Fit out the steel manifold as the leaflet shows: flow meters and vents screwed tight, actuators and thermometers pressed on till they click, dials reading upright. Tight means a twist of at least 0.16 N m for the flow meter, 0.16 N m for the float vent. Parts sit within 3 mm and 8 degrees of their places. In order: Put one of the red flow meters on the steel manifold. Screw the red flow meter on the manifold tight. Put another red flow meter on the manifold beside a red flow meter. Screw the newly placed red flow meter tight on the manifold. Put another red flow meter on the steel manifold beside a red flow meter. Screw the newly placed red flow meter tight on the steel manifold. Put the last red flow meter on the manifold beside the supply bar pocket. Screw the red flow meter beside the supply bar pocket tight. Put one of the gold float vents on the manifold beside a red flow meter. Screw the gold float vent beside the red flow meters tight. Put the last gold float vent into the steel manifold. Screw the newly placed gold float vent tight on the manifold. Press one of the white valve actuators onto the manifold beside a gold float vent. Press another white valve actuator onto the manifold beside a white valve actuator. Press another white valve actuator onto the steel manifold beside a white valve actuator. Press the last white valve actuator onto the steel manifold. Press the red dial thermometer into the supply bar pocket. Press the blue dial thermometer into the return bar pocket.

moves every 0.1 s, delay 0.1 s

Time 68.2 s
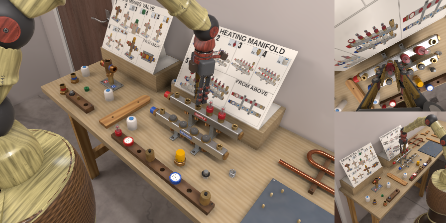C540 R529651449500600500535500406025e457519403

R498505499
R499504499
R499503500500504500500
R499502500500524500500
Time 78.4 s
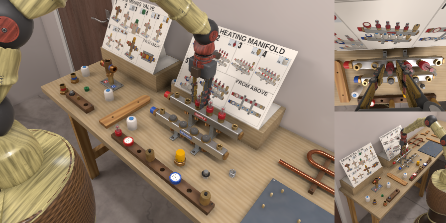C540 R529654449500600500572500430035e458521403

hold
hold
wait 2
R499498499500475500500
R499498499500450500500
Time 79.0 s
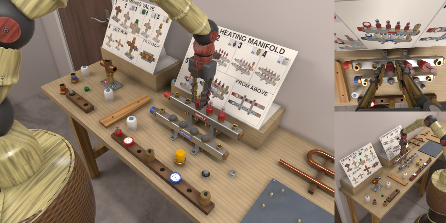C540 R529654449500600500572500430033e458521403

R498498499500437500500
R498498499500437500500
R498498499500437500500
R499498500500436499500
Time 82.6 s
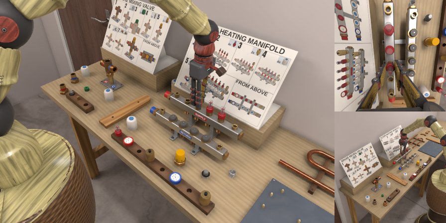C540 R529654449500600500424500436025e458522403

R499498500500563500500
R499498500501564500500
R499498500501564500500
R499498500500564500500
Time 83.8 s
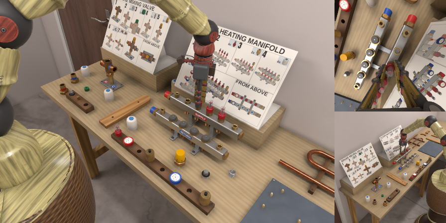C540 R529654449500600500539500592025e458522403

R499497500500564499500
R499497500501564499500
R499497499501564499500
R499497499501564499500
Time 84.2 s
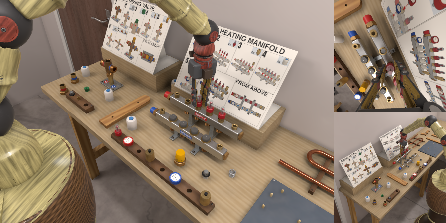C540 R529654449500600500596500528025e458522403

R499497499501563499500
R499497499501560499510
R499497499500541499508
R499497499500521500500
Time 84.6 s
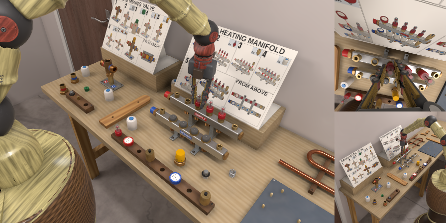C540 R529654449500600500583500444025e458522403

hold
hold
Re504498504
hold
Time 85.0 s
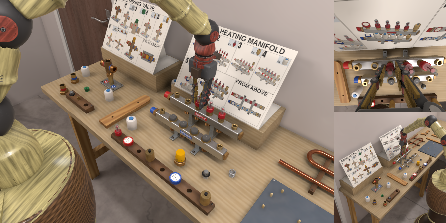C540 R529654449500600500571500430033e458521403

hold
hold
hold
hold
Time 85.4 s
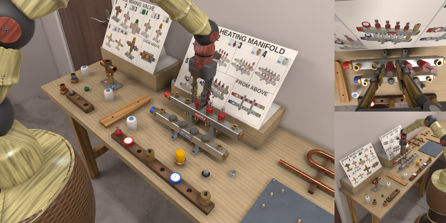C540 R529654449500600500571500430033e458521403

hold
R498499500500477499500
R499499500500453499500
R498498500500440500500
R499497499500439500500
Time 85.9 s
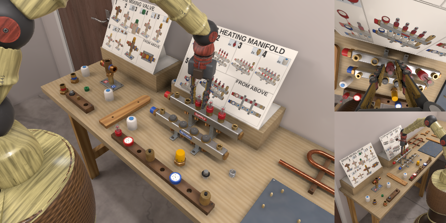C540 R529654449500600500597500474033e458521403

R499498499500439500500
R499498499500439500500
R498498499499439500500
R498498499500439499500
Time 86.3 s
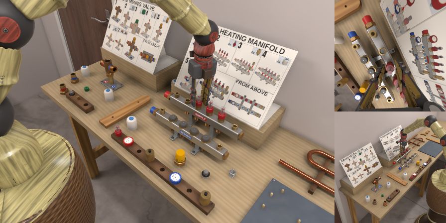C540 R529654449500600500583500556033e458521403

R498498500500439500500
R499498499500443500467
R499498499500460500500
R499498499500480500500
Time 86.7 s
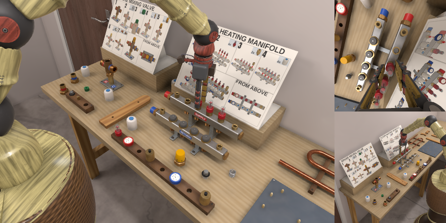C540 R529654449500600500527500596033e458521403

hold
R499498500500503500500
R499498500500524499500
R499498500500547499500
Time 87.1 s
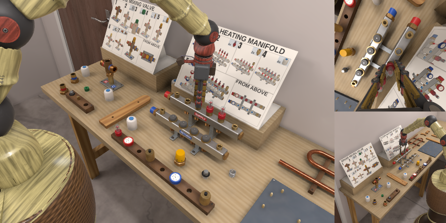C540 R529654449500600500522500598026e458521403

R499498500500560500500
R499498500501562500500
R499498500501562500500
R499498500501560500500
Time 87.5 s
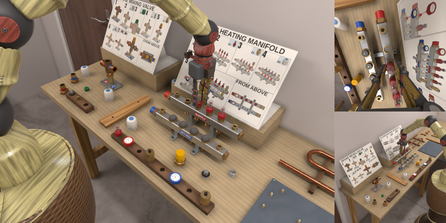C540 R529654449500600500586500551025e458522403

R499498500500550500500
R499498500500537499500
R499498500500521499500
hold
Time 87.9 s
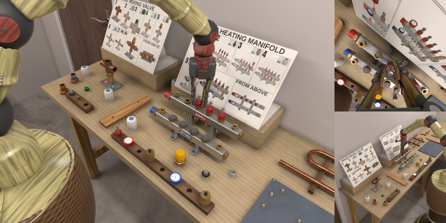C540 R529654449500600499600500490025e458522404

hold
hold
R499498499501501500510
R499498499501501500508
hold
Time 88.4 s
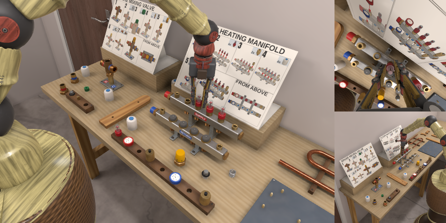C540 R529654449500600500599500489025e458522403

hold
hold
hold
hold
hold
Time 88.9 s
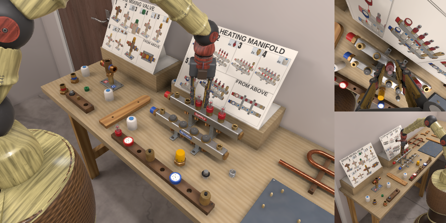C540 R529654449500600500599500488033e458521403

R498489500
R498477500
R498462499
R493456497500500500509
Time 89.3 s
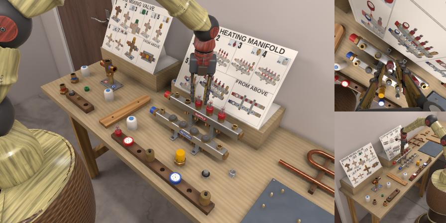C540 R529649449500600500599500488033e456520402

R476463495
R457478491500498500500
R445491489499486500500
R444496488499472500500
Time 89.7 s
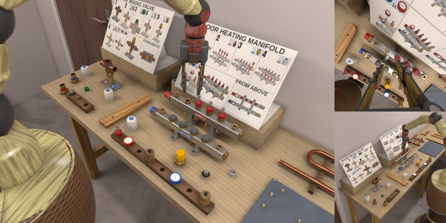C540 R518637447501600501600499491041e447510398

R445499489499457501500
R445500488499447501500
R445501488499442501500
R444502488499442501500
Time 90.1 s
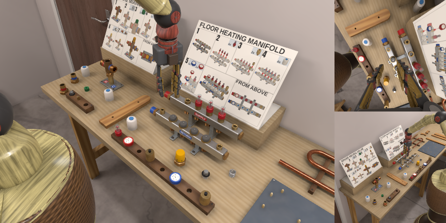C540 R496637443501600500586499550042e433502393

R444504488500442501500
R445507488500442501500
R446511488499442501500
R447514489499442501500
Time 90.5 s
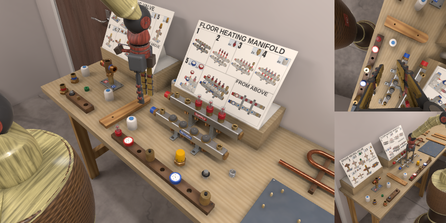C540 R474639438501600500523499597042e420497387

R450520490499442501500
R454526490500442501500
R462533491500442501500
R472535493500442501500
